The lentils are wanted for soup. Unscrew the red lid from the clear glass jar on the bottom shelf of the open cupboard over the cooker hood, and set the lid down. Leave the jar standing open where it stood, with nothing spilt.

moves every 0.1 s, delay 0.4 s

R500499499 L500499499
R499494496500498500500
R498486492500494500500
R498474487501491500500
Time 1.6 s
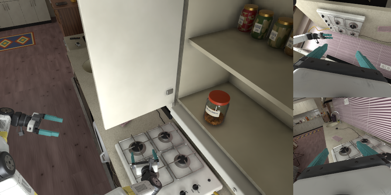C541 R486763430483534593599503517110e449687316 L373726447590542509484514598110e347688361

R497462481501489500500 L500500498
R496455477501487499500
R498453474501486499500
R500452473501487500500
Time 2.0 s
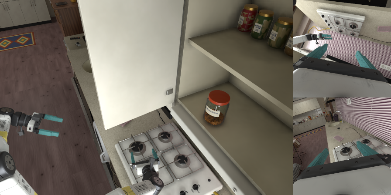C541 R485757427476533591597503524110e447687314 L373726447590542509484514598110e347688361

R502452473501488500500
R504451474502494500500
R507451475503503501500
R510452474503509501500
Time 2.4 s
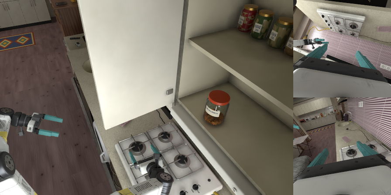C541 R485737416460533585591501542110e443687310 L373726447590542509484514598110e347688361

R513453474503512500500
R515454474502513500500
R517455474502513501500e479503494
R519456473502513500500
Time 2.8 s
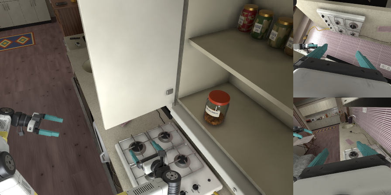C541 R487718407459531586590501543110e440688307 L373726447590542509484514598110e347688361

R520456473502513500500
R521457472501513500500
R523458471501513500500
R525459471502513500500
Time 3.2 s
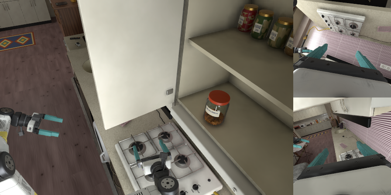C541 R494699396476528593597500524110e430689302 L373726447590542509484514598110e347688361

R527460471502513500500
R530461473501513500500
R532461475501513500500
R536462480502513500500 L500499499
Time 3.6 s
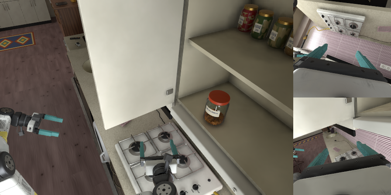C541 R505678383498527596600500503110e426690302 L373726447590542509484514598110e347688361

R540464487502513500500
R544468498501513500500
R546473508501513499500
R546480518502513499500
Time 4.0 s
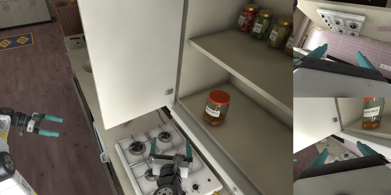C541 R517663373514526595599500485110e431688305 L373726447590542509484514598110e347688361

R543487525502514499500
R535493525502512499500
R524497519501510499500
R514499511501507499500
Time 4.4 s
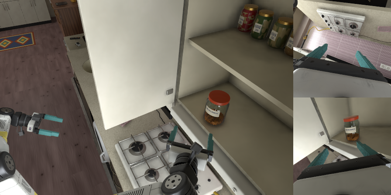C541 R539649375534525590593500465110e447687314 L373726447590542509484514598110e347688361

R505499504
hold
hold
hold
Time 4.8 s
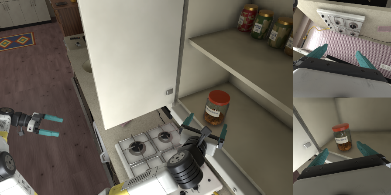C541 R550648384548524585587500451110e451687317 L373726447590542509484514598110e347688361

hold
R499500498
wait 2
R501500499
R504501505
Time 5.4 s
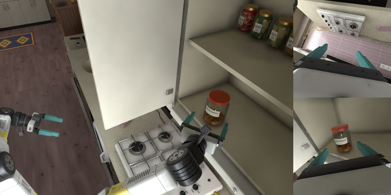C541 R551648385548523585587500451110e450687317 L373726447590542509484514598110e347688361

R509502514
R517505525
R521507532
R522507533
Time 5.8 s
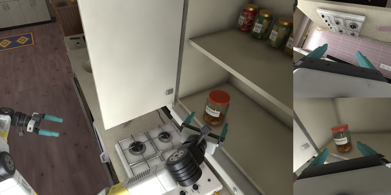C541 R551648385548523585587500451110e451687318 L373726447590542509484514598110e347688361

R519505529
R514504520
R509502513
R503501506
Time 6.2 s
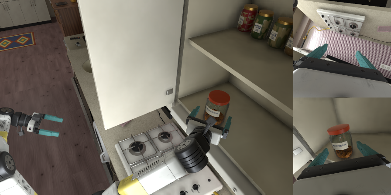C541 R560651399548524584587500451110e460688323 L373726447590542509484514598110e347688361

hold
hold
R499499498500500500460
R500499498500500500460
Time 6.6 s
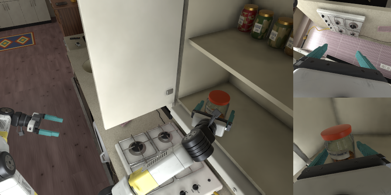C541 R564652406548524584587500451110e465689326 L373726447590542509484514598110e347688361

R500499498500500500460
hold
R499499499500500500460
R499500499500500500460
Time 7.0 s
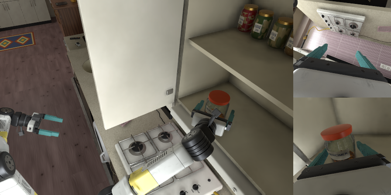C541 R564652406548524584587500451110e465689327 L373726447590542509484514598110e347688361

R499500499500500500490
R499500498500500500490
R499498498500500500490
R499493498
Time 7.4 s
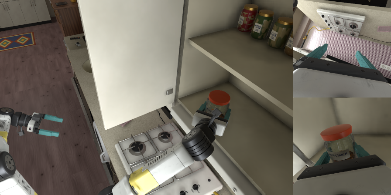C541 R564652406548524584587500451080e465689327 L373726447590542509484514598110e347688361

R499486497
R498483496
R498483497
R498489498
R499496498
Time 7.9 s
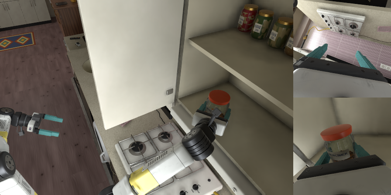C541 R564651406548524584587500451080e466690327 L373726447590542509484514598110e347688361

hold
hold
hold
hold
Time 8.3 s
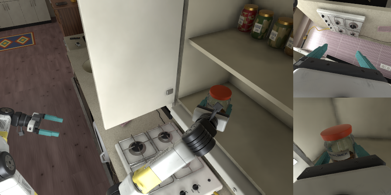C541 R564645405548524584587500451080e472692330 L373726447590542509484514598110e347688361

R490498495500498500500 L499500499512505501500
R479497490500496500500 L499500499524511502500
R465496483501493500500 L499499498536517503500
R455497480500490500500 L499499499545521504500
R449498478500488500500 L499499499548522504500
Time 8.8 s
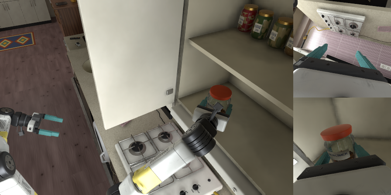C541 R564645405548524584587500451080e472692330 L373726447590542509484514598110e347688361

R448501477499487500500 L499500499549522504500
R447506477499487500500 L499500499549523505500
R447510479499486501500 L500499499549523505500
R448518481500484501500e470499486 L500500499549523504500
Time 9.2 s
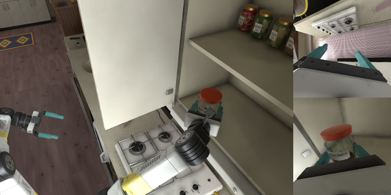C541 R548644398537523590592500462080e457688321 L373726447590542509512456589110e347688361

R452526483500483500500 L500500499550523504500
R458534488499483500500 L500499499550523505500
R463542492499483500500 L500499498549522505500
R471548496499484500500 L500499499549522504500
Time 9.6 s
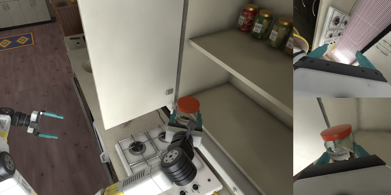C541 R525648389519523595598500481080e443687314 L373726447590542509538412528110e347688361

R476550500499485500500 L500500499549523504500
R478550504499486501500 L500500499549523505500
R478550507499487501500 L501500498546521505500
R477549509499488500500 L506502497530515507500
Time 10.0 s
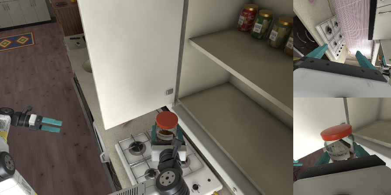C541 R508664385495523597600499505080e433688307 L373726447590542509540424449110e347688361

R477547512499489499500e498500499 L514506496513507509500
R476546515499490500500e500500501 L527511493506504512500
R476545517499490500500e502500501 L536514491505504516500
R476544519500491500500 L542514489506505517500
